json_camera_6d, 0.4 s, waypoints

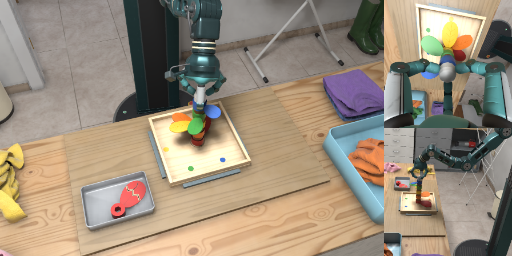R 23 -84 998, -3 61 79, 5 -79 62, 33, tips 0 -26 136, 21 12 135, -22 13 135. Camera 966, 3 -62 -78
{"arm": {"position": [0.023, -0.084, 0.998], "rotation": [-0.998, -0.060, 0.007, 0.052, -0.786, 0.616], "gripper": 0.033, "thumb": [0.000, -0.026, 0.136], "index": [0.021, 0.012, 0.135], "middle": [-0.022, 0.013, 0.135]}}

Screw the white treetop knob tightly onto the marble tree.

{"arm": {"position": [0.023, -0.083, 0.998], "rotation": [-0.988, 0.101, -0.113, -0.149, -0.777, 0.611], "gripper": 0.032, "thumb": [0.000, -0.025, 0.135], "index": [0.020, 0.011, 0.136], "middle": [-0.021, 0.012, 0.136]}}
